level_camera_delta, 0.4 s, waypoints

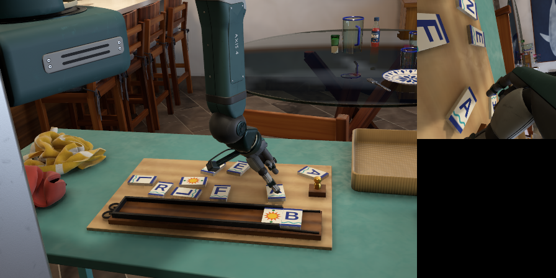R 122 534 997, 52 85 -6, 10 1 99, 53, tips 15 0 125, 15 94 125, 6 43 74. Base. Camera 590, -3 39 92, 100 7 0

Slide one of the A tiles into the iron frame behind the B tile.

R496514506500500500501t500500500i500500500m500500500 B500500500
